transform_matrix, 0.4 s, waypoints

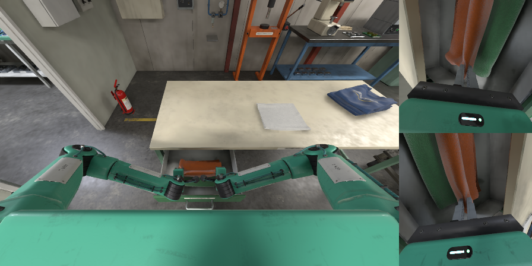R 424 -107 751, 60 0 -80, 80 0 60, 8. L 416 104 751, 60 0 -80, -80 -1 -60, 8. Base. Head 0 52. Camera 130 0 1500, 62 0 -79, 0 -100 0
right matrix: -0.002 0.800 0.600 0.424 1.000 0.003 -0.001 -0.107 -0.003 0.600 -0.800 0.751; gripper: 0.008
left matrix: 0.006 -0.802 0.597 0.416 -1.000 -0.010 -0.005 0.104 0.010 -0.597 -0.802 0.751; gripper: 0.008
base: 0.000 0.000 0.000
head: 0.000 0.901

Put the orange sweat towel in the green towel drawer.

right matrix: -0.002 0.889 0.457 0.405 1.000 0.003 -0.002 -0.108 -0.003 0.457 -0.889 0.730; gripper: 0.006
left matrix: 0.007 -0.891 0.453 0.397 -1.000 -0.010 -0.003 0.103 0.008 -0.453 -0.891 0.730; gripper: 0.006
head: 0.002 0.901
